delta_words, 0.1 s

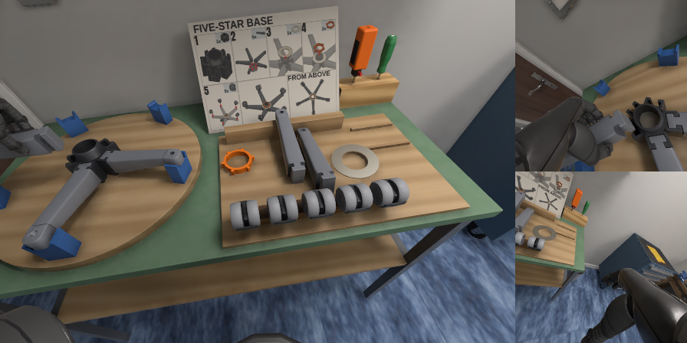R 426 175 13, 0 100 1, 37 -1 93, 96, tips 15 -12 123, 21 106 124, 4 106 125, -13 107 122, -28 104 102. L -519 279 365, 0 100 0, 44 0 -90, 34, tips 15 -21 124, 22 -70 126, 4 -70 125, -12 -70 122, -27 -69 109. Base. Head 22 39. Camera 431, -5 74 67, 100 6 0

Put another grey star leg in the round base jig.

R right 0 tipaway 0 L down 2 tipaway 0 close 15t499471491i499516496m501508498r500504499l501502500 B500500500
